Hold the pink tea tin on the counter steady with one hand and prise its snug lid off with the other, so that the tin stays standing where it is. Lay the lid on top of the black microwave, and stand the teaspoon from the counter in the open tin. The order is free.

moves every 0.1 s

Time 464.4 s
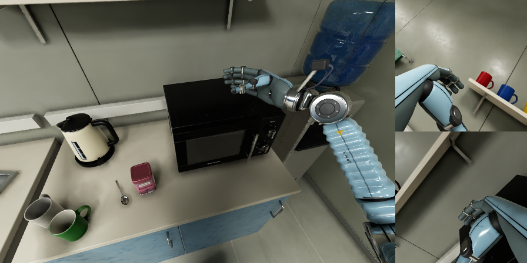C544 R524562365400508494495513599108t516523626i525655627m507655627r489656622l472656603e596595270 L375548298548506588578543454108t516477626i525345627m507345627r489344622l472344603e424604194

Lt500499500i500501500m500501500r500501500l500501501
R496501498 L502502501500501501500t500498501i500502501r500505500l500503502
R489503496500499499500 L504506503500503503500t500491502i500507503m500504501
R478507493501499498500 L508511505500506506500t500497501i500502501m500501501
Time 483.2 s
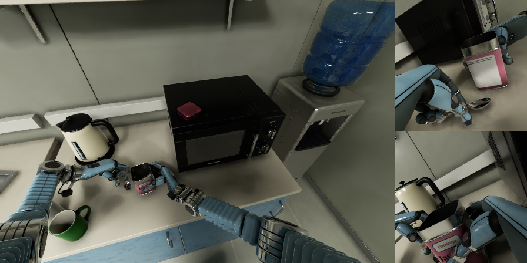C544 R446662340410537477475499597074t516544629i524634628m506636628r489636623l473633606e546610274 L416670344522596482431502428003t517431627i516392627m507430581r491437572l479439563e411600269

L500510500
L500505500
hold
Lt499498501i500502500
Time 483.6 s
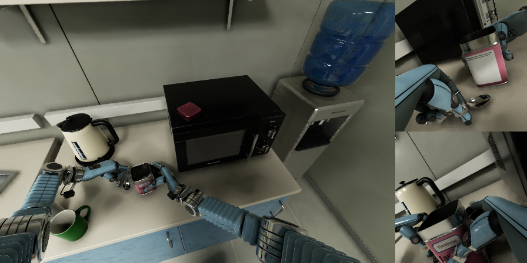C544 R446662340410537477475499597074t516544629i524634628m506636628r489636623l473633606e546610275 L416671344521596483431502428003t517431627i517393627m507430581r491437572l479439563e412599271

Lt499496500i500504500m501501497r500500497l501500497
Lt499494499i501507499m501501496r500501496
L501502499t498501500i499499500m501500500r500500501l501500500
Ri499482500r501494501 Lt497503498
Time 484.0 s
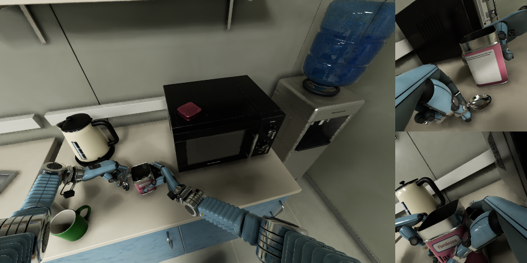C544 R446662340410537477475499597074t516544629i524634628m506636628r489636623l473633606e546610275 L415671344521596483431502428000t518427627i517395627m507432582r491437570l480439561e412599271

Lt497503498m500499500
Lt496506497
L500501502
L498498506501500500500
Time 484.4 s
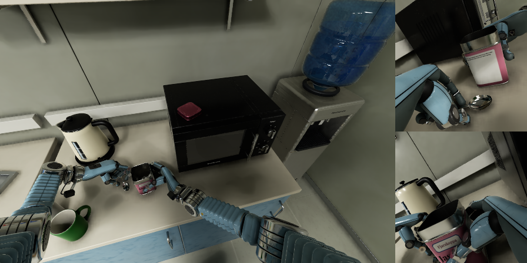C544 R446662340410537477475499597074t516544629i525634628m506636628r489636623l473633606e546610275 L415671345521596483431502428004t515432624i516393627m507431581r491437572l480439562e412599271

L496498509501500501500t499500500
L495501511t501497501
L497503508t502496501
Lt501498500
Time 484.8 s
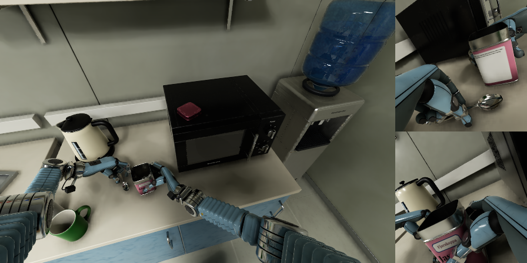C544 R446662340410537477475499597074t516544629i525634628m506635628r489636623l473633606e546610275 L414671348520596483431502428006t517433627i516392627m507429581r491437572l480439562e412592280

Lt500496498i500501500
hold
L500502499t499499501
Li500502501
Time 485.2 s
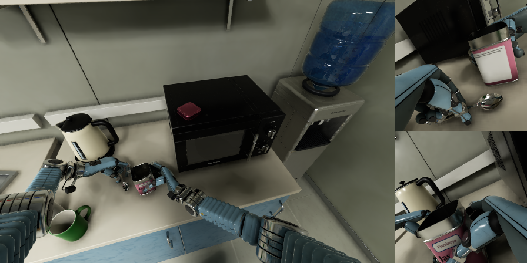C544 R446662340410537477475499597074t516544629i525634628m506635628r489636623l473633606e546610275 L414672348520597484431502428003t517431627i516392627m507430581r491437572l480439562e412592281

hold
Lt499498498
Lt498500497
Lt498501498
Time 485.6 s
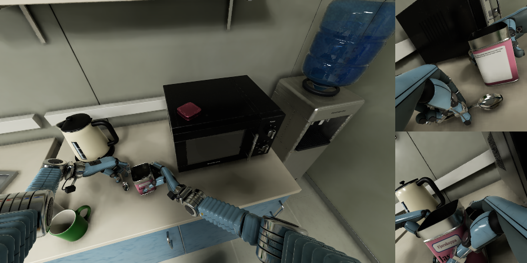C544 R446662340410537477475499597074t516544629i525634628m506635628r489636623l473633606e546610275 L414671349520597484431502428003t517431626i516392627m507430581r491437572l480439562e412592281

Lt499499500
hold
Li500502500
hold
hold
hold
hold
hold
hold
Li500502501
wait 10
Lt500499500
Li499502500
Lm499500500
hold
hold
hold
Rt500515499m501490500r499495501
hold
hold
Li500501500
hold
hold
hold
hold
hold
hold
Lt499500500m501500500
hold
hold
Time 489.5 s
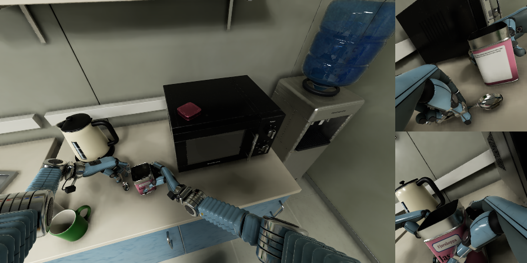C544 R446662340410537477475499597077t516542628i525634628m507636628r488636623l473633606e546610275 L414671349520597484431502428002t518430627i516393627m507431581r491437572l480439562e412592281

hold
hold
Li500502501
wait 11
Li499502500
hold
Lt499500500
Lm499500500
L500502499
L500501499
Li500501500
Ri499482501m499490500r501496500
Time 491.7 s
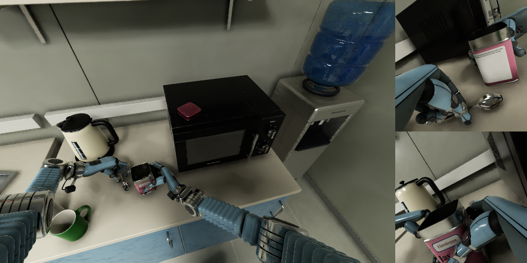C544 R446662340410537477475499597077t516542628i525634628m506636628r489636623l473633606e546610275 L414671348520597484431502428002t517430627i516393627m506431581r491437572l480439562e412592280

L500501499
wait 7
Li499501500
Lt500500499
hold
hold
Lt500499500
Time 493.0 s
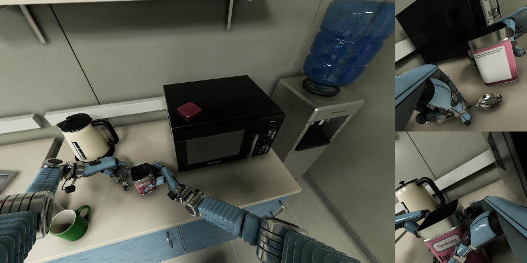C544 R446662340410537477475499597076t516542628i525634628m506636628r489636623l473633606e546610275 L414671348520597483431502428003t517432626i516393627m506431581r491437572l480439562e412592280

hold
hold
hold
hold
hold
hold
hold
hold
hold
hold
Lt499499500
hold
hold
hold
Li500501501
hold
hold
hold
hold
hold
hold
Li499500500
hold
hold
hold
hold
hold
hold
hold
hold
hold
Li499501500
hold
hold
hold
hold
hold
hold
hold
hold
hold
hold
Li500501500
hold
hold
hold
hold
hold
Rt501516501r499495501
hold
hold
hold
hold
Li499500501
hold
hold
hold
hold
hold
hold
hold
hold
Li499501500
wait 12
L500500500t499496499i500505500
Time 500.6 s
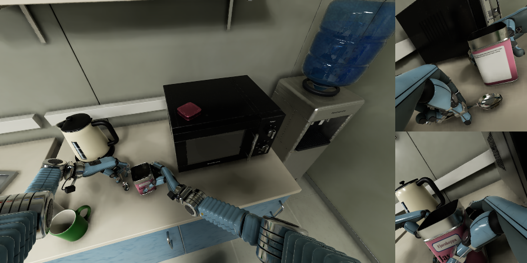C544 R446662340410537477475499597076t517542628i525634628m506636628r488636623l473633606e546610275 L414671348520597483431502428002t517431627i516393627m506431581r491437572l480439562e412592280

hold
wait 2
Lt500498500
hold
Lt500499502i501502500r500500499
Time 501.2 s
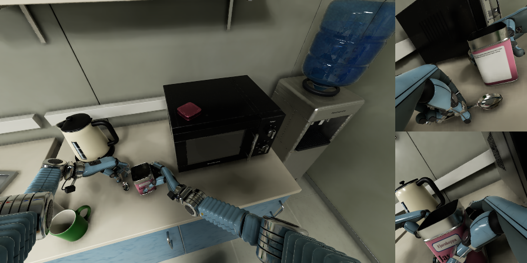C544 R446662340410537477475499597076t517542628i525634628m506636628r488636623l473633606e546610275 L414671348520597483431502428000t517428627i516394627m506431581r491437572l480439562e412592280

Lt500501500i501503499m500500497r500500497l500500498
Lm500501496r500501496l500500497
Rt499516500i498481500r501496500 Lt499500499i500503500m500499501r500500501l500500501
L501500500t499495499i500503500l501500502
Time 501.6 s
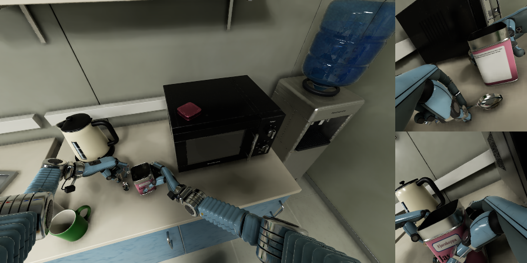C544 R446662340410537477475499597076t516542628i525634628m506636628r489636623l473633606e546610275 L413671348520597483431502428000t518427627i517396627m506432579r491437570l479439561e412592280

Lt499493500i500504501m500499503
hold
Lt499498499i500505500m501500501
Lt498498499i500506500
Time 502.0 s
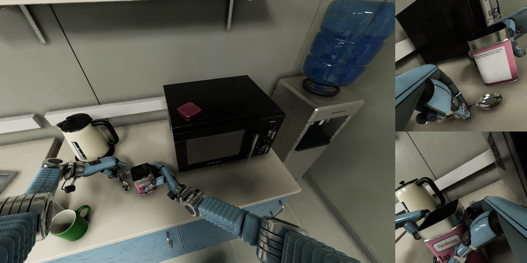C544 R446662340410537477475499597076t516542628i524634628m506636628r489636623l473633606e546610275 L414671348520597483431502428000t518423627i517399628m506431581r491437572l480439563e412593279

Lt498493498
L500500500t498501500i501505500
Lt498505500i500502499
Lt498506501i500503499m500501500r500500499
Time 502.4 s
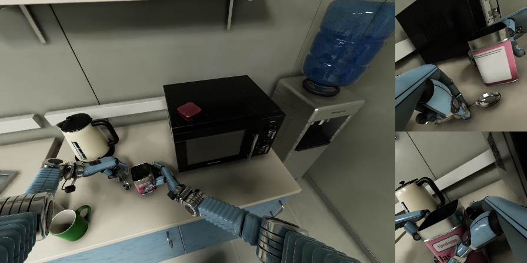C544 R446662340410537477475499597076t516542628i524634628m506636628r489636623l473633606e546610275 L414671348520597483431502428000t518424627i518402628m507431581r491437572l480439563e412593279

Lt498502500i500505498m501501496r500500496l500500497
Lt498496498i501510498m501501496l501500496
Li501508498r499501496
Li501507499m500501496r499500496l501500496
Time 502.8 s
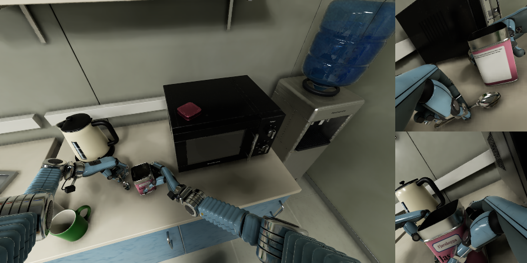C544 R446662340410537477475499597076t516542628i524634628m506636628r489636623l473633606e546610275 L414671348520597483431502428000t518424626i518406627m507432580r491438568l480439559e412593279

Lt498496498
Lm500501496r500500496l501500497
Li501507498m501501496r500500496l500500497
Ll500500497
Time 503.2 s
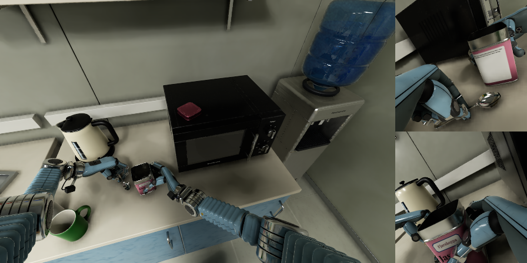C544 R446662340410537477475499597076t516542628i524634628m506636628r489636623l473633606e546610275 L414671348520597483431502428000t518424626i518406627m507433579r491438564l479439555e412593279

Lm501501496r500500496l500500497
Lt499495498l500499497
L500496500r499499497
L500491500l500499498
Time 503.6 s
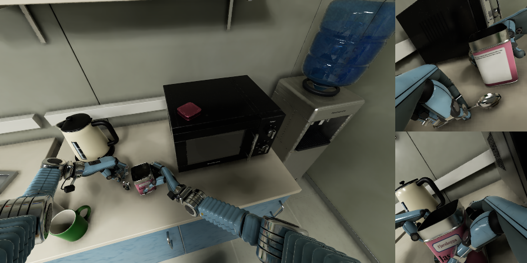C544 R446662340410537477475499597076t516542628i524634628m506636628r489636623l473633606e546610274 L414671348520597483431502428000t518424626i518407627m507433579r491438560l478438552e412594278

L500485500
L500479500m501501496r500498499
L500479499
L500483499
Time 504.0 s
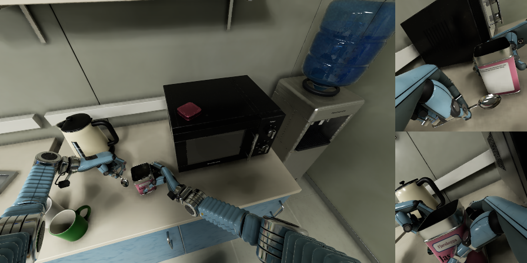C544 R446662340410537477475499597076t516542628i524634628m506636628r489636623l473633606e546610275 L414663348520597483431502428000t519424626i518407627m507433579r490436558l478437551e410597271

Rt501517501m500490499r500495501 L500490500
hold
hold
L500495500502502500500
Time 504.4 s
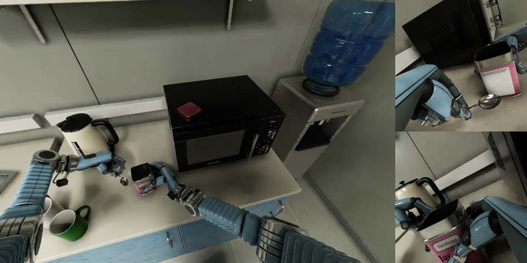C544 R446662340410537477475499597076t516543628i524634628m506636628r489636623l473633606e546610275 L414660348520597484431502428000t519424626i518407627m507433579r491436558l478437551e409598269

L500488499504504501500
L499481499506508502500
L499475498508511502500
L500472499510513503500
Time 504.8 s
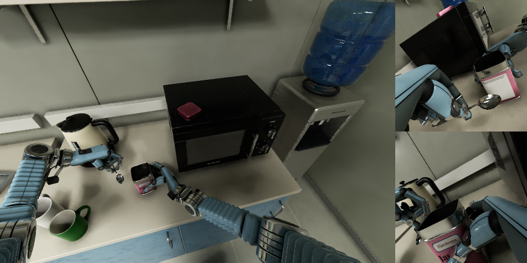C544 R446662340410537477475499597076t516543628i524634628m506636628r489636623l473633606e546610275 L413651348515599492422507438000t519424626i518407627m507433579r491436558l478437551e407597268

L501471498511514503500
L502471498511514502500
L504473498511514502500
L505474499511514503500
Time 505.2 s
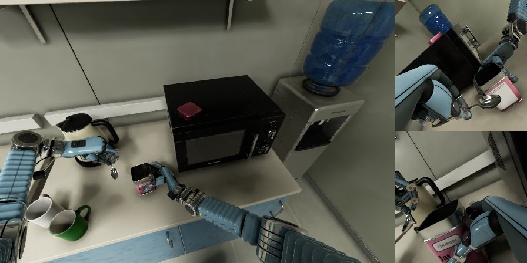C544 R446662340410537477475499597076t516543628i524634628m506636628r489636623l473633606e546610275 L414638348510599507410512459000t519424626i518407627m507433579r491436558l478437551e405595267

L506476499510515503500
L509478498510515502500
L511479498510515502500
L513481498510515502500
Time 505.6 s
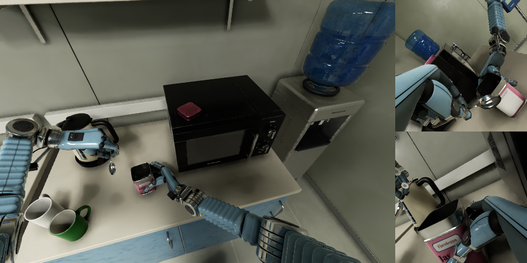C544 R446662340410537477475499597076t516543628i524634628m506636628r489636623l473633606e546610275 L418628348508597521402512482000t519424626i518407627m507433579r491436558l478437551e403593269

L514483498510514502500
L517484498510514502500
L521486498510515502500
L524490499510515502500
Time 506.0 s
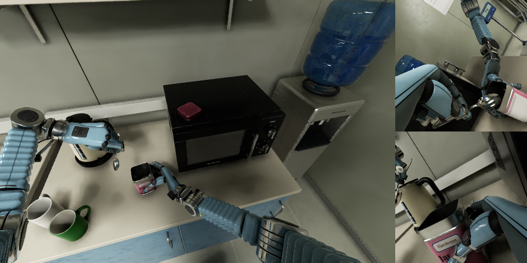C544 R446662340410537477475499597076t516543628i524634628m506636628r489636623l473633606e546610275 L427621348510593534401509507000t519424626i518407627m507433579r491436558l478437551e404593271

L526493499510515502500t498496499
L531495499510515502500e503499505
L534499499509515502500e503499505
L531510499507513502500
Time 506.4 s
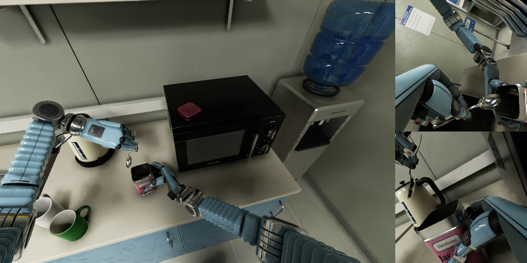C544 R446662340410537477475499597076t516543628i524634628m506636628r489636623l473633606e546610275 L441620348516588544405502530000t519425626i518407627m507433579r491436558l478437551e406593273

L525521499505510501500
L514528499503505500500
L504532498
L497530493
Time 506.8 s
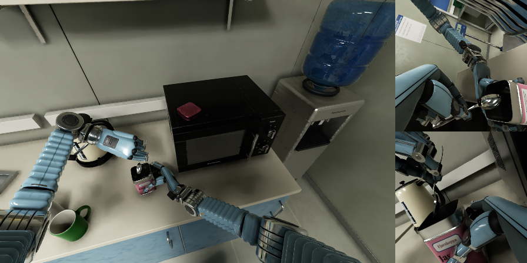C544 R446662340410537477475499597076t516543628i524634628m506636628r489636623l473633606e546610275 L446631348518587546407500537000t519425626i518407627m507433579r491436558l478437551e411597273

L494525490
L492522487
L492520487499500501500
L494519492496500502500
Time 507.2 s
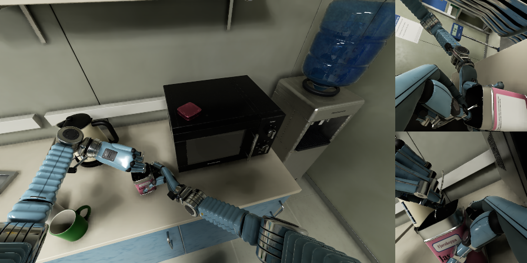C544 R446662340410537477475499597076t516543628i524634628m506636628r489636623l473633606e546610275 L443642342518587546407500537000t519425626i518407627m507433579r491436558l478437551e410600268

L497518498492500504500
L501516503488500505500
L503513506486500506500
L503511506489500505500
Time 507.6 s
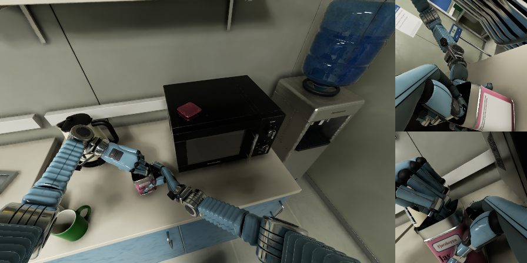C544 R446662340410537477475499597076t516543628i524634628m506636628r489636623l473633606e546610275 L443650343512595529407500537000t519425626i518407627m507433579r491436558l478437551e413597276

L502509504494500503500
L501505501
L499502500
L499501500
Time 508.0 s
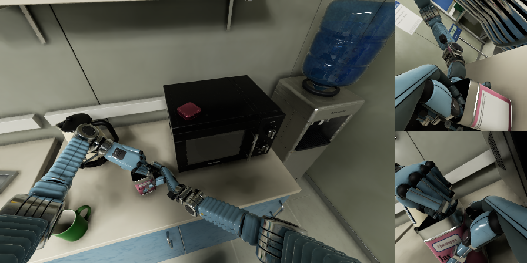C544 R446662340410537477475499597076t516543628i524634628m506636628r489636623l473633606e546610275 L443652343510596526407500537000t519425626i518407627m507433579r491436558l478437551e415595279

hold
Lt499497499i501505499m500501497
Lt499499500i500502500m500501499
Lt500501500i500499500
Lt500503500i499497500
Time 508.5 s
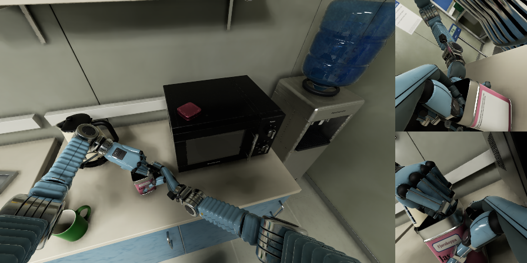C544 R446662340410537477475499597076t516543628i524634628m506636628r489636623l473633606e546610275 L443652343510596526407500537000t518426627i518407627m506433579r491436558l478437551e415595279

Lt500504502i499495500m500500499
Lt499507500i498487500m500499501r500499504l501502504
Lt497511498r500501505l501501504
Lt498502496m501499502r500501510l501501507
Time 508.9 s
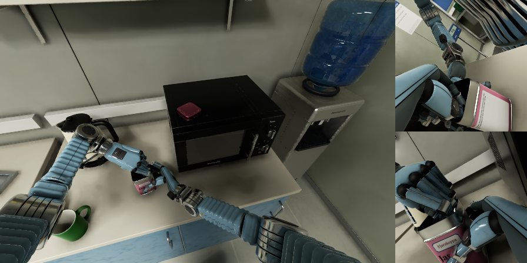C544 R445662340410537477475499597076t516543628i524635628m506636628r489636623l473633606e546610275 L443652343510596526407500537000t518426626i518401627m506433580r491436561l478439554e415595279

Lt499502498i498490500m501498501r500500506l501500504
Lt499508502i498488501r499499505
Lt499508501i498488500m500499501r500500503l501500502
Lt499507502i498488501r500500503l501500502
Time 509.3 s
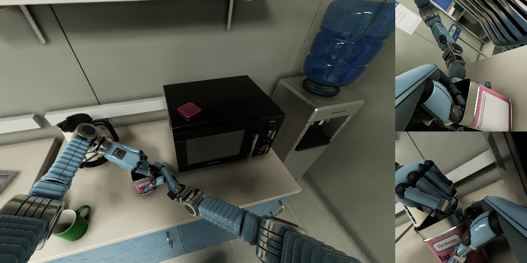C544 R446662340410537477475499597076t516543628i524635628m506636628r489636623l473633606e546610275 L443652343509596526407499537000t517424622i517399627m507431580r490436568l479439559e415595279

L500502500t500507501i498487500l501500502
L500499500t500506502i498486500r500500502l501500502
L500493500t500509503i498486500l501500502
L500484500t500508503i497487500m500500501
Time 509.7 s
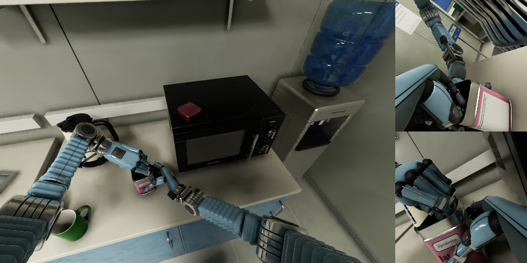C544 R446662340410537477475499597076t516543628i524635628m506636628r489636624l473633606e546610275 L442650343509596526407499537000t517425622i516393627m507431581r491437571l479439561e414595279

L501474501t501505502l501500501
L502466501t500499505i500502500
L500463500t499498503i501505500e488492499
L500470500i501506500e486489500
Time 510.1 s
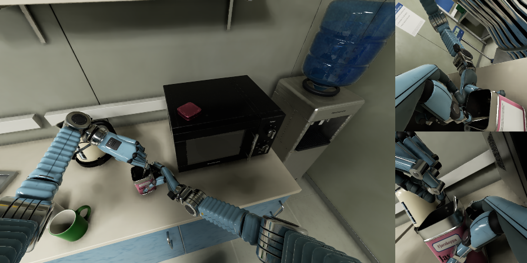C544 R446662340410537477475499597076t516543628i524634628m506636628r489636624l473633606e546610275 L443639343509596526407499537005t517430627i515387627m507431581r491437571l480439562e410593278

L500480500i501501500
L501490500t499495499i501503500m500502499
Lt499497499i501504500m500502500
Lt498498501i500502500m500502499
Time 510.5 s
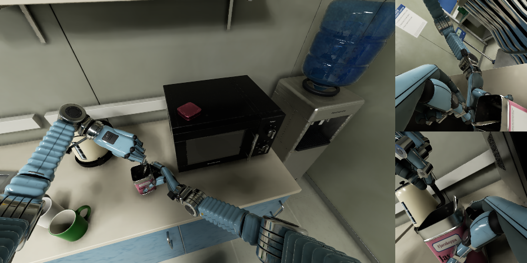C544 R446662340410537477475499597076t516543628i524634628m506636628r489636624l473633606e546610275 L443631343510596526407500537002t518429627i517391627m507430582r491437571l480439562e408591277

L500500500i500502500m500502497r500500497l500500498
Rt500512501i499486501m500492500r500497500 L499499500t499499499i499500500m500501500r499500500l500500501
Rt500504500i500495500m500497500r500499500 L497493499t499501499i500502500r500500501
Rt500499500i500501500m500501500r500501500l500501500 L493485497e489491497
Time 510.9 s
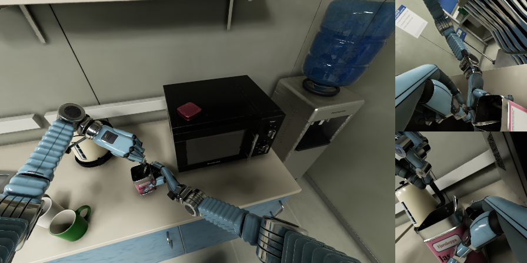C544 R446662340410537477475499597077t516542628i525635628m506636628r489636623l473633606e546610275 L442630343510596526407500537000t518427627i516392627m506432582r490437571l479439562e407590277

Rt500497500i500503500m500503500r500503500l500504500 L487475492t499500499e479484494
R499500500t500496500i500505500m500505500r500505500l500505500 L481467487t499500499l501500500e472479489
R499496500t500489501i500518500m500514499r500515499l500518500 L477467477t499501499e470481480
R499490501t500480496i500517499m500516499r500512499l499522495 L475471469e468480471
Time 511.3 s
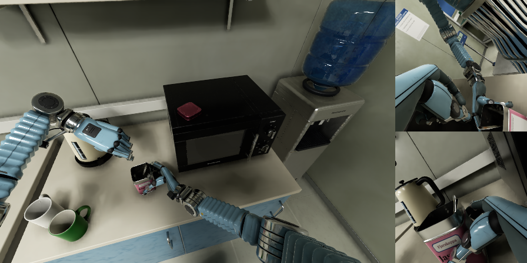C545 R446662340410537477475500597089t516537629i525643629m506643628r489644623l472642606e547610274 L435617337510596526407499536000t517427626i517393627m507432581r491437572l479439563e396582271

R499482501t500484497m500512499r500510499l500513498 L476478464e471482467
R498473501t500492498i500503499m500504500r500505500l501500501 L479485464
R498463500l501499501 L484490473
R497454500t500501500r500502500 L489494482
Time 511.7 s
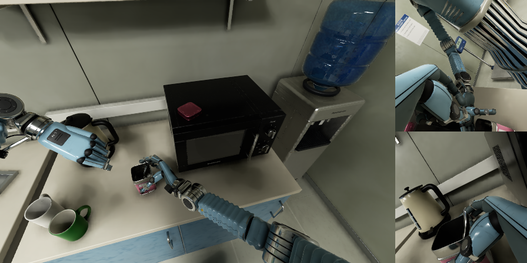C544 R445653340410538477475500597108t516522627i525654627m506654627r489654623l472654604e551612270 L426610323510596526407499536000t517428626i517393627m507431581r491437572l479439563e386577257

R498450499 L495497491
R499450496t500501500e496508479
R503456488e496508476
R506464481e500508476
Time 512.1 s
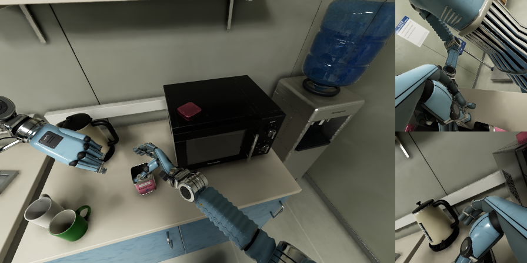C544 R444631339410538477476500597108t516524627i525654627m506654628r489655623l472655603e550616260 L424608320510596526407500537000t517429626i517393627m507431581r491437572l479439563e386576255

R506475482e502506481
R504485487
R501493493
hold
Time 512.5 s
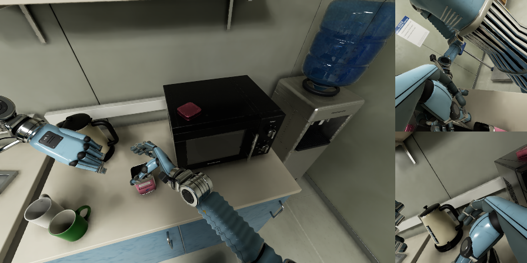C544 R447621332410538477476500597108t516524627i525654627m506654628r489655623l472655603e550618254 L424608320510596526407500537000t517429626i517393627m507431581r491437572l479439563e385576255

hold
hold
hold
hold
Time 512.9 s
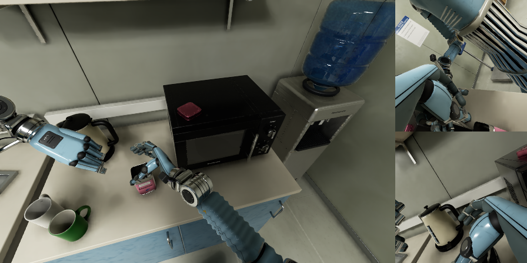C544 R447622332410537477475500597108t516524627i525654627m506654628r489655623l472655603e550618254 L424608320510596526407500537000t517429626i517393627m507431581r491437572l479439563e385576255

hold
hold
hold
hold
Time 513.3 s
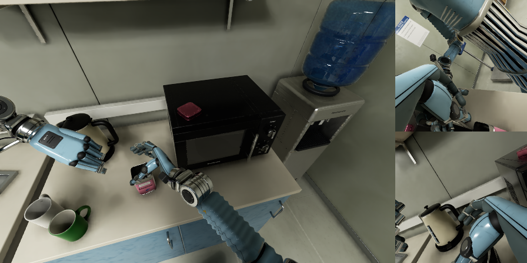C544 R447622332410537477475500597108t516524627i525654627m506654628r489655623l472655603e551618254 L424608320510596526407500537000t517429626i517393627m507431581r491437572l479439563e385576255

hold
hold
hold
hold
